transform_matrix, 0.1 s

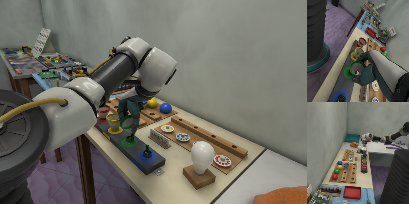R 387 -321 84, -3 1 -100, 31 95 0, 36, tips 15 21 124, 23 74 125, 6 71 125, -11 43 56, -22 42 51. Base. Camera 24 -666 372, 75 53 -39, 59 -80 4
matrix: -0.950 0.312 -0.028 0.387 0.312 0.950 0.009 -0.321 0.029 0.000 -1.000 0.084; gripper: 0.036; thumb: 0.015 0.021 0.124; index: 0.023 0.074 0.125; middle: 0.006 0.071 0.125; ring: -0.011 0.043 0.056; little: -0.022 0.042 0.051
base: 0.000 0.000 0.000

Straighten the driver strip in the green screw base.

matrix: -0.934 0.354 -0.046 0.396 0.353 0.935 0.023 -0.319 0.051 0.005 -0.999 0.097; gripper: 0.022; thumb: 0.016 0.033 0.122; index: 0.022 0.064 0.123; middle: 0.006 0.067 0.124
